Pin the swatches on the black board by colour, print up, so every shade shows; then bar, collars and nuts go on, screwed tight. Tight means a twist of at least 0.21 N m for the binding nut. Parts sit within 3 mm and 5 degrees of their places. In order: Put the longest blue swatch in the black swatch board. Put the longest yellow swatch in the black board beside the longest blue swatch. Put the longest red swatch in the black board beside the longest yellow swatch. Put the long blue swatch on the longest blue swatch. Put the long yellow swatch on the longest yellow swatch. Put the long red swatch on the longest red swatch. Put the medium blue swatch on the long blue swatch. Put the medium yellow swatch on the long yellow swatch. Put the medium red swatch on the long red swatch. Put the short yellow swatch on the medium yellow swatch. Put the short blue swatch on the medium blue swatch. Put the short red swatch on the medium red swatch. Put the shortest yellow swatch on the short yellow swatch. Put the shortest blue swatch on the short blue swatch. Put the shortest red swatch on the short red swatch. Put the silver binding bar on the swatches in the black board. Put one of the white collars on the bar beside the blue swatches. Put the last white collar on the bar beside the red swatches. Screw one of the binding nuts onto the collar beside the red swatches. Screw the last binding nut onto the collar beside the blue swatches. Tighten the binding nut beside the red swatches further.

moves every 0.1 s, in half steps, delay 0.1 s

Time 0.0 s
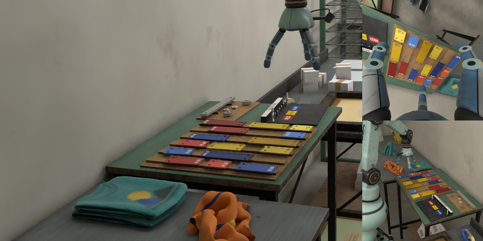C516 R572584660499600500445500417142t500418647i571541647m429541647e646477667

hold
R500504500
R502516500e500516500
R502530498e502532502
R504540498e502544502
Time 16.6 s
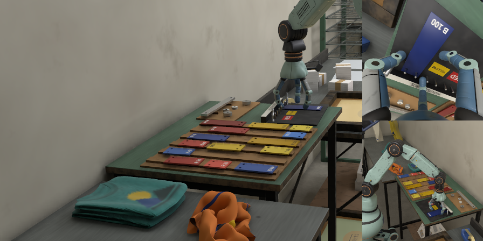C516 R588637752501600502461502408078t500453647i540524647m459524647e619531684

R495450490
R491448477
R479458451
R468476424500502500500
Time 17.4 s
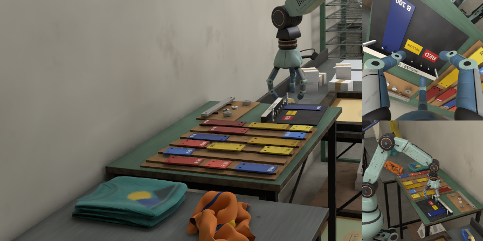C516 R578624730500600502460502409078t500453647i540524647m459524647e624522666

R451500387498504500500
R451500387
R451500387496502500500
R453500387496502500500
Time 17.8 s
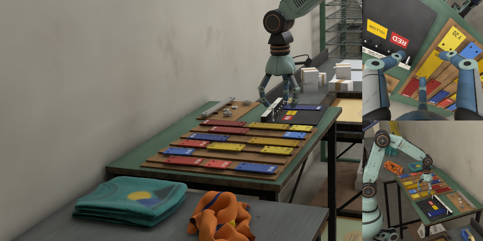C516 R568624705501600502458502409078t500453647i540524647m459524647e627519657

R451500387
R451502387498502502500
R454508390498504502500
R456514396
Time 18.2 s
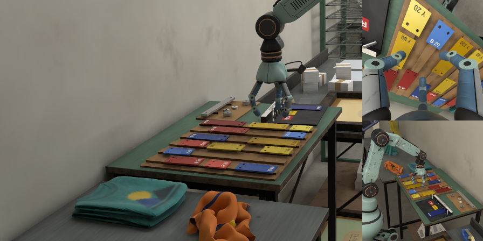C516 R557624680500600502456502410078t500453647i540524647m459524647e627518653

R463524416496502500500
R472534439
R484536465
R493528486
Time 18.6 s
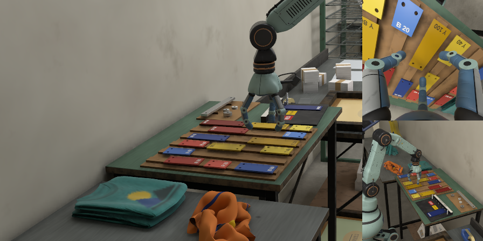C516 R549629661500600501455501411078t500453647i540524647m459524647e621520652

R498516498
R500506500
hold
hold
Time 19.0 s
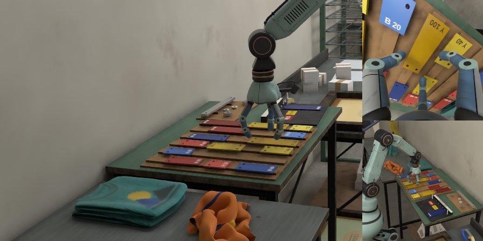C516 R548633660500600500455500411078t500453647i540524647m459524647e619521652

hold
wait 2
R498508502500500502500
R498518502
R500526502
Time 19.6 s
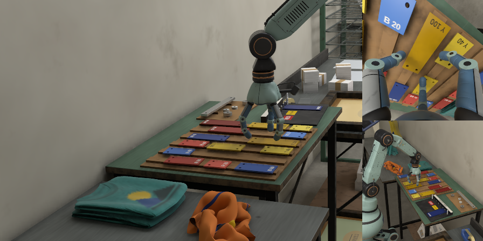C516 R548634660499600500455500411078t500453647i540524647m459524647e619521652

R500528502
R500524500
R500516500
R500508500
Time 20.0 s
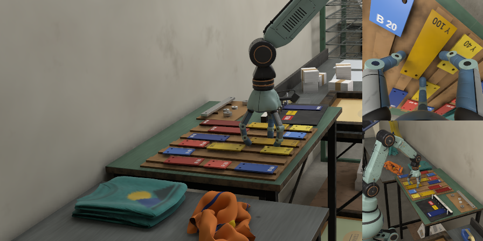C516 R548639660499600500455500411078t500453647i540524647m459524647e616522653

hold
hold
Rt500505500i496497500m504497500
hold
Rt500505500i496497500m504497500
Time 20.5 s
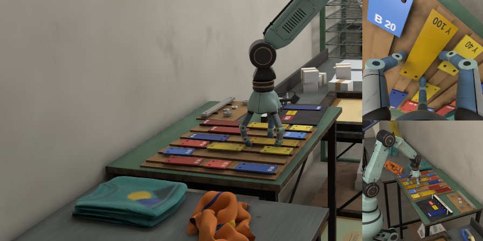C516 R548640660499600500455500411074t500455647i539522647m461523647e615522653

Rt500502500i498499500m501499500
Rt500505499i494497499m505497499
Rm506497499
Rt500506499i494496499m506496499
Rt500506499
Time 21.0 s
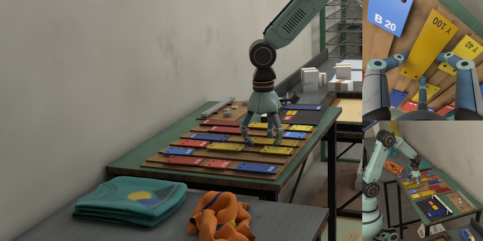C516 R548640660499600500455500411066t500458647i534521647m465521646e615522653

Ri497495499
hold
Rm502496499
hold
R500496500
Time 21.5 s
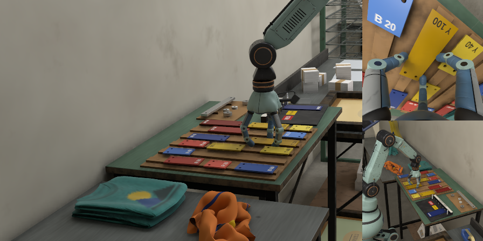C516 R548640660499600500455500411064t500458647i533520646m467520646e615522653

R500486500
R500470500
R502454502
R505444510i499495499m501496500
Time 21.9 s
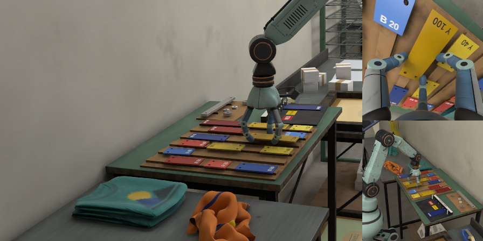C516 R548635660499600500455500411064t500458647i533520646m467520646e617521652

R509446523
R521458553500498500500
R533474578
R542488598500498500500
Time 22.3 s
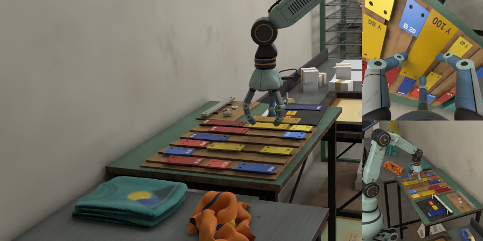C516 R552625668499600500456499410064t500458647i534520646m466520646e625519652

R546496610500496500500
R549500611
R547502611502498498500
R549502613502496498500
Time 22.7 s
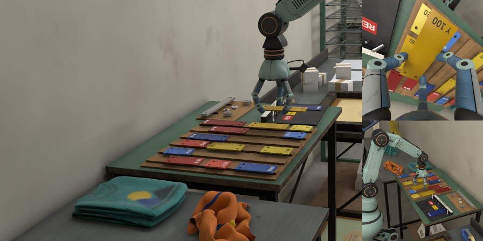C516 R562624692498600499457498410064t500458647i534520646m466520646e628518654

R549502611
R549502613
R547504611504498498500
R544512608504496498500
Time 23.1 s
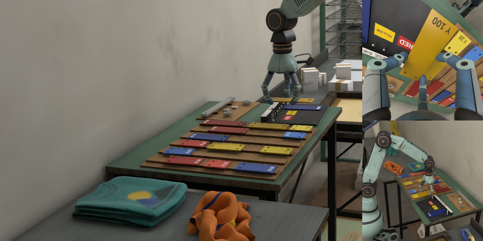C516 R573624717499600499459499409064t500458647i534520646m466520646e626520661

R542524598
R532534576502498500500
R521538549
R509534525
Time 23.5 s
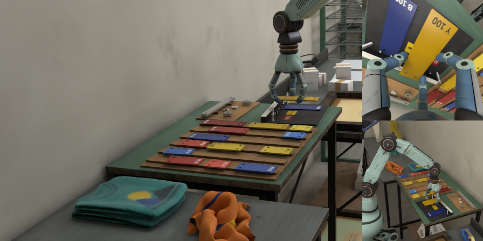C516 R581629736499600500461499408064t500458647i534520646m466520646e622524671

R502526508
R500514500
hold
hold
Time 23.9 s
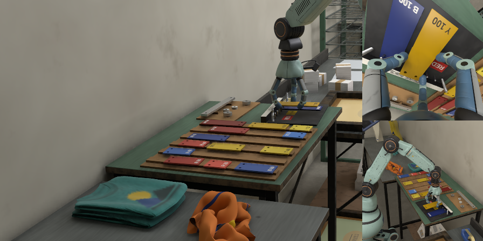C516 R581634738499600501461500408064t500458647i534520646m466520646e620526675

R500500500
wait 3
R500502500
R500508500
R500510500502500498500
R500510500
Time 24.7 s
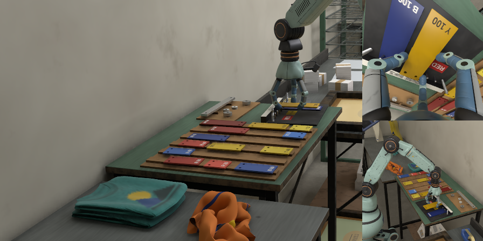C516 R581635738500600501461501408064t500458647i534520646m466520646e620526675

R500508500
R500508500
R500508500
R500508500
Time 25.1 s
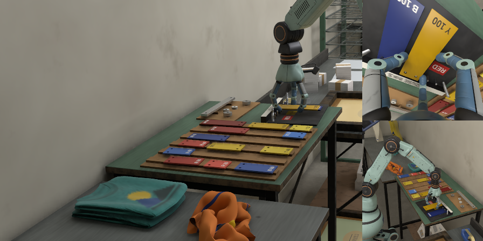C516 R581637738500600501461501408064t500458647i534520646m466520646e620527675

R500510500
R500508500
hold
hold
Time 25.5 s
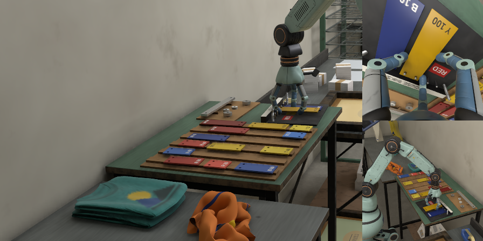C516 R581639738500600501461501408064t500458647i534520646m466520646e619527676

Rt500506499i499496500m501496500
Rt500503500i500498500m500498500
Rt500499500i501500500m499500500
R500500498t500497500i502501500m498501500
Rt500496500i504502500m496502500
Rt500496500i504502500m496502500
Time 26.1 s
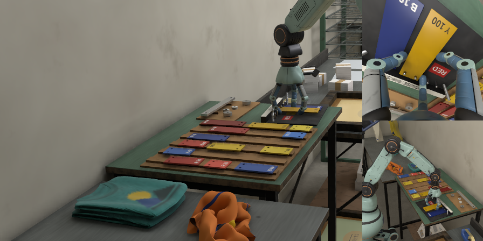C516 R581639738500600502461502408068t500455647i535520646m465521646e619527676

hold
Rm498501500
Rt500498500
Rt500497500
R500496500
R502492500
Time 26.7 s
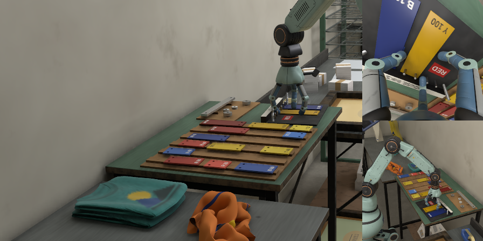C516 R581639737500600501461501408074t500453647i538522646m462523646e619527676

R502488500t500500499i502501500m498501500
R500474500t500502500
R498454500500502500500
R492446498500512500500
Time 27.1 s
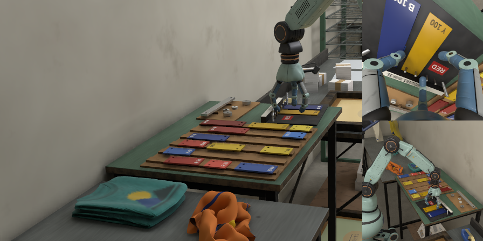C516 R582635737500600502461502408077t500452646i539523646m461523646e620526675

R484448495498528500500
R469464488498554500500
R455482483500582500500
R447494479500598500500
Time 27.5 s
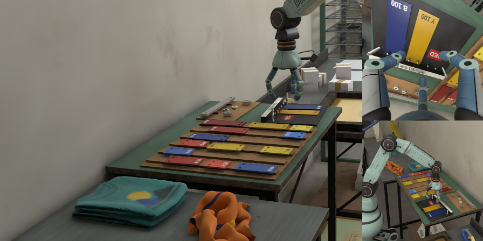C516 R578625736500600501441501420077t500453647i540523646m460524646e622524671

R441498477500606500500
R441500477498608500500
R441500477498608500500
R441500477500608500500
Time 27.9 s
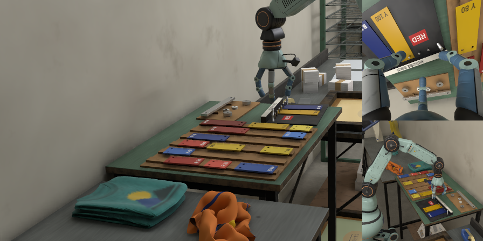C516 R565624731501600500401501485077t500453647i540523646m460524646e617526672

R438500476500610500500
R438500476500612502500
R441502477500610500500
R441502477500610500500
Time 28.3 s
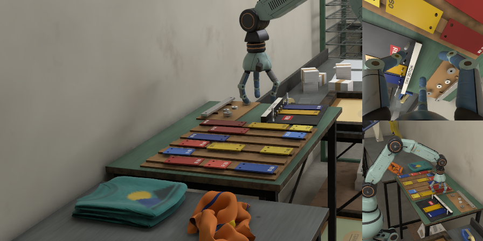C516 R552624726500600499423501563077t500453647i540523646m460524646e611529672

R440502475502608500500
R440504475502608500500
R443512477502604502500
R455524483500584502500
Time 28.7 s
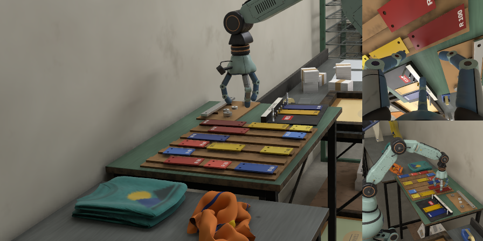C516 R539624720501600500494500600077t500453647i540523646m460524646e605534673

R467534488500562502500
R482534493500536500500
R492528496500514500500
R498516498
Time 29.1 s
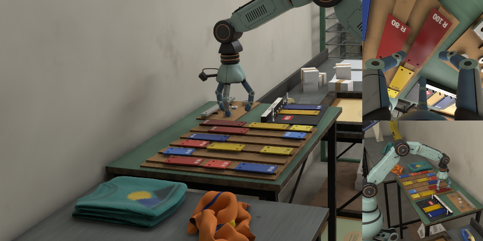C516 R531631718500600500542500591077t500453647i540523646m460524646e599538674

R500506500
hold
hold
hold
hold
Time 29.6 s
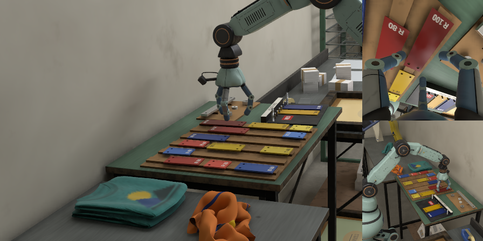C516 R530633717500600500543500590077t500453647i540523646m460524646e598539674

hold
R500508500
R500518502502500502500
R500524502
R500526500
R500524500
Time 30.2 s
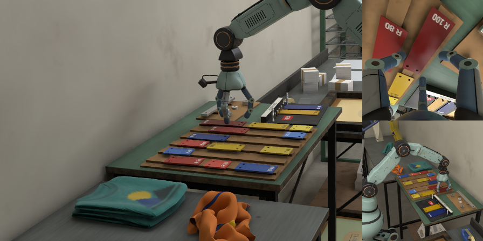C516 R530636718499600501543500590077t500453647i540523646m460524646e598539674

R500516500
R500508500
hold
hold
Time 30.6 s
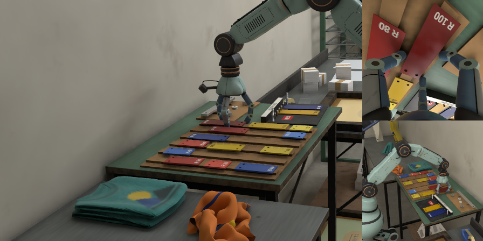C516 R530640718499600501543500590077t500453647i540523646m460524646e597540675

Rt500505500i496498500m504497500
hold
Rt500505500i496498500
Rt500501500i499500500m501499500
Rt500504499i495497499m505497499
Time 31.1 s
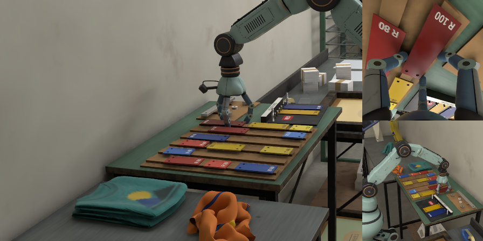C516 R530640718499600501543500590070t500457647i536522646m462522646e597541675

Rt500505499m506496499
Rt500505499i495496499
Rt500506499i496496500
Rm503497500
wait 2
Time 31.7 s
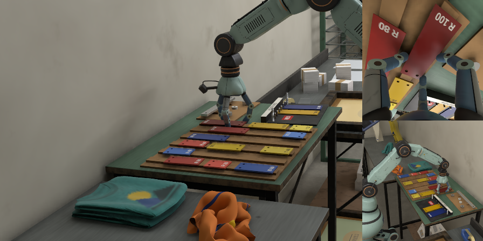C516 R530640718499600501543500590065t500458646i534521646m466521646e597540675

R500494500
R500486500
R500466500
R502450502500498500500
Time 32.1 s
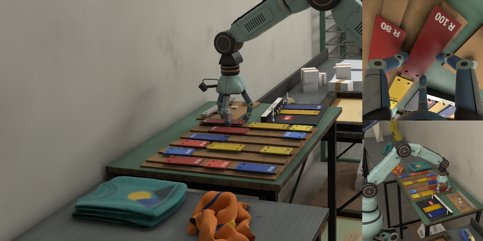C516 R530638718499600501543500590065t500458646i534521646m466521646e597540675

R506442502500486500500
R514446503500470500500
R528460504500444500500
R540478506498418500500
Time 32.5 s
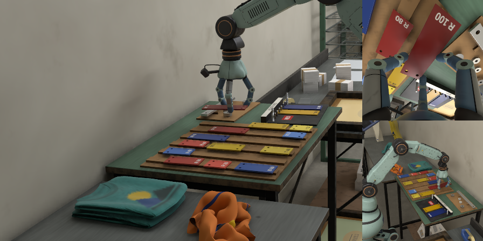C516 R533626718498600501526500596065t500458646i534521646m466521646e601536673

R547492507498400498500
R551498509500394498500
R553500509500390500500
R555500509498388498500
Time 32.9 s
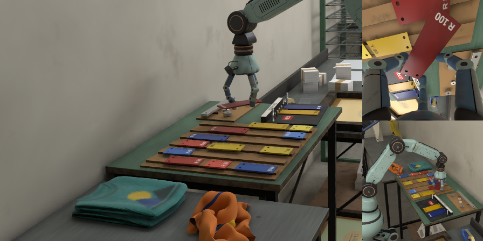C516 R544624720499600500453500588064t500458646i533520646m466521646e608531671

R552500507500390498500
R550500507500392500500
R552500507500388500500
R553500509500390498500
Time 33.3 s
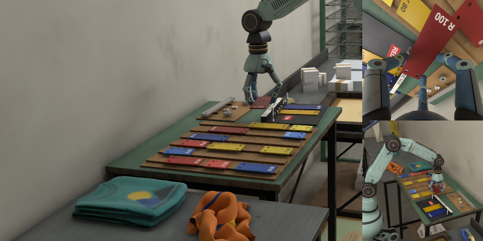C516 R555624722499600500403500523064t500458646i533520646m466521646e614527669

R553500509500390498500
R552500507500390500500
R550508507500392500500
R547516507500398500500
